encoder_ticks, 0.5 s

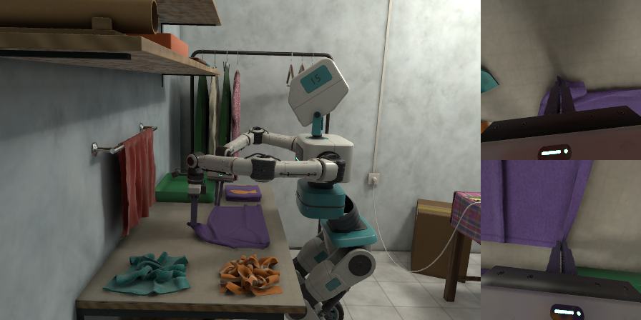R joints 99 30 -105 91 -87 76 -33, 519 -139 748, 9 0 -100, 100 4 9, 5. L joints 96 29 -97 66 -85 86 39, 593 213 781, 4 0 -100, 4 -100 0, 4. Torso joints 199. Base. Camera 407 1674 1349, 0 -98 -20, -100 -1 3
3169,2391,850,3078,1056,2918,1676,5,3136,2378,941,2795,1081,3027,2488,4,199,0,0,2048

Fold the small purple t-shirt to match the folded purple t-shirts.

3200,2432,846,3189,997,2899,1758,7,3192,2468,959,2991,1084,3055,2594,6,199,0,0,2048
